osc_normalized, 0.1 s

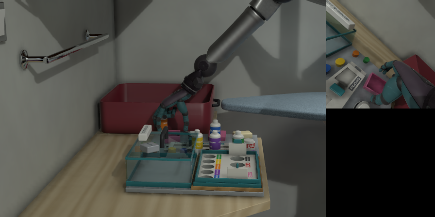R 679 -42 61, 0 0 -100, 91 42 -1, 73, tips 15 3 125, 24 91 126, 6 91 125, -10 40 66, -22 39 60. Base. Camera -86 1557 541, 44 -87 -23, -90 -44 -2

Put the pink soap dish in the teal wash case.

[0.006, 0.000, -0.036, 0.000, 0.000, 0.000, -0.43, -0.001, 0.027, -0.001, 0.000, -0.013, 0.000, -0.004, -0.029, 0.000, 0.000, 0.000, 0.000, 0.000, 0.000, 0.000, 0.000, 0.000, 0.000]
